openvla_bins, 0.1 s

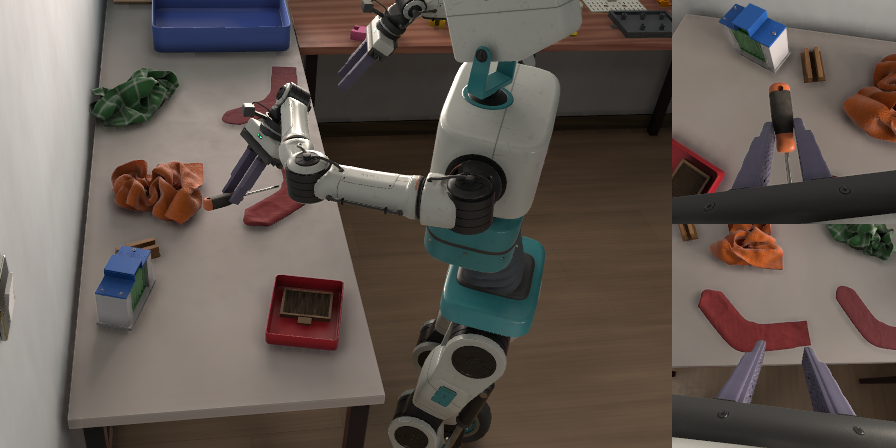R 21 -368 2207, -61 61 51, 0 -64 77, 50. L -235 -68 1977, -55 79 27, -52 -57 63, 26. Base. Camera 1403, 7 -77 -64

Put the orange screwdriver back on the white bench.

128 128 128 128 128 128 99 128 128 128 128 128 128 0 128 128 128
